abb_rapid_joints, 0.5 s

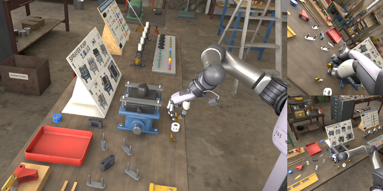R joints 113 51 86 117 -107 -92 82, 487 -125 150, 0 0 -100, 95 -31 0, 9, tips 12 27 104, 20 48 105, 4 48 105, -8 36 47. Torso joints 697. Base. Camera 805 552 677, -23 -82 -52, -97 22 8
MoveAbsJ [113.2,51.4,86.3,117.4,-107.3,-92.2,82.1], vmax, fine, tool0;
g_MoveTo 8.6;
Set_thumb [12.4,26.8,104.5];
Set_index [19.5,47.8,105.5];
Set_middle [4.5,48.3,105.4];
Set_ring [-8.3,36.2,47.0];
Set_torso [697.3];
Set_base [0.0,0.0,0.0];

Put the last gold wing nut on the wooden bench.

MoveAbsJ [100.9,52.6,76.7,122.7,-124.2,-82.6,92.3], vmax, fine, tool0;
g_MoveTo 0.0;
Set_thumb [13.7,38.7,100.5];
Set_index [19.1,42.9,102.7];
Set_middle [4.4,41.6,102.4];
Set_ring [-8.2,36.2,46.9];
